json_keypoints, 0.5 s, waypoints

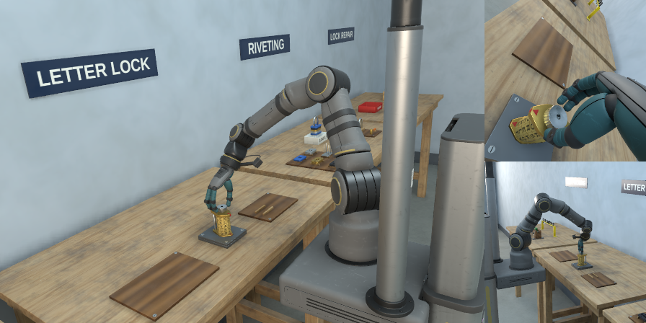R 462 8 106, 0 0 -100, 30 95 0, 36, tips 13 15 104, 20 63 105, 6 63 105. Base. Camera -214 835 595, 55 -77 -32, -83 -56 -7
{"arm": {"points": [461.6, 7.8, 225.8, 453.8, -18.4, 105.7, 470.3, 34.7, 105.9], "thumb": [12.5, 15.0, 104.4], "index": [20.1, 63.2, 105.1], "middle": [5.8, 63.3, 105.3]}, "base": [0.0, 0.0, 0.000]}

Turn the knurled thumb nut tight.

{"arm": {"points": [461.3, 6.9, 224.2, 483.2, -10.5, 104.2, 438.9, 23.2, 104.1], "thumb": [12.6, 14.9, 104.4], "index": [20.1, 62.6, 105.1]}, "base": [0.0, -0.1, 0.000]}
